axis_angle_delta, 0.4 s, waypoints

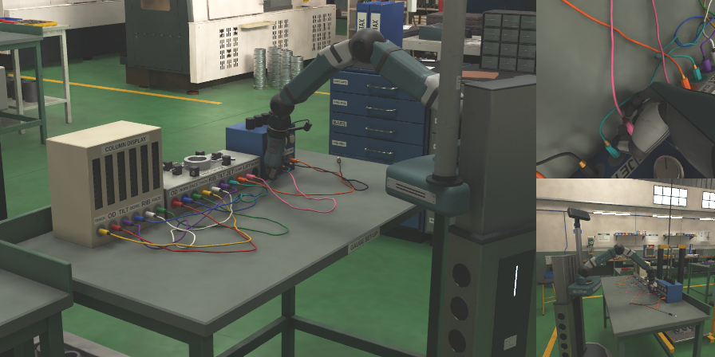R 669 174 32, 50 -44 -75, -32 71 -63, 9, tips 17 30 107, 18 64 108, 6 43 74. Base. Camera -1464 1602 767, 80 -52 -28, -55 -84 0

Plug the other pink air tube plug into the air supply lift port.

position: -0.6 -0.2 0.0; rotation: -0.17 0.94 -0.29 0.1; gripper: 0.6; thumb: 0.0 0.3 -0.1; index: 0.0 -0.3 0.0; middle: 0.0 0.0 0.0
base: 0.0 0.0 0.0
